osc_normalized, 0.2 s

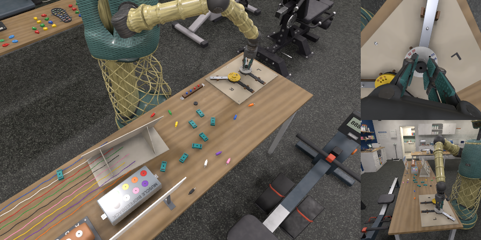R 815 36 66, 0 0 -100, 100 -7 0, 24. Base. Camera 605 -1424 1232, -11 60 -79, 98 19 0

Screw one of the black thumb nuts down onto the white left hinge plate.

[0.000, 0.000, 0.000, 0.005, 0.002, -0.668, 1.00, 0.000, 0.000, 0.000]
